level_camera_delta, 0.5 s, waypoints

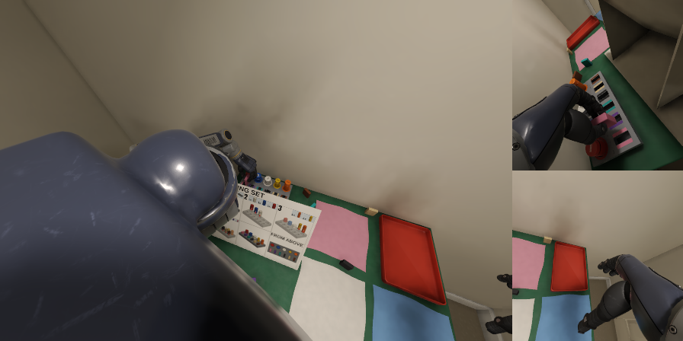R 485 426 0, 0 100 0, 79 0 62, 96, tips 15 -12 123, 21 106 124, 4 106 125, -13 107 122, -28 104 102. L -42 689 489, 0 100 0, -93 0 38, 9, tips 15 -32 124, 24 -56 126, 6 -57 125, -10 -43 56, -22 -42 51. Base. Head 52 52. Camera 803, 0 79 61, 100 0 0

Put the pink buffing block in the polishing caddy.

R500500500500500500500 L474500510500500500491t503484495i498509497m500506498r500501500l501501500 B500500500
